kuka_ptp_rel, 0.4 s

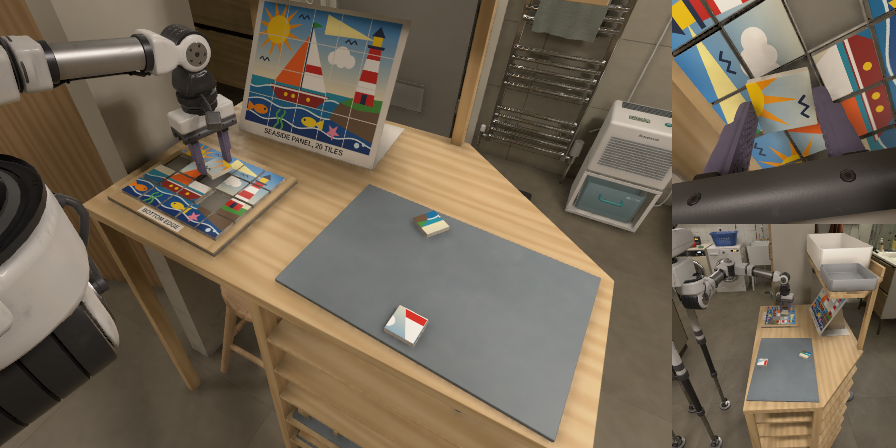R joints -79 99 100 95 81 79 93, 694 290 54, 0 -1 -100, -96 28 0, 47. Torso joints 630. Base. Camera 222 -266 539, 62 36 -69, 50 -87 -1

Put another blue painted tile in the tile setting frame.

PTP_REL {A1 -0.20, A2 -1.50, A3 1.27, A4 -12.83, A5 -0.54, A6 0.64, A7 2.11}
GRIP(42.6)
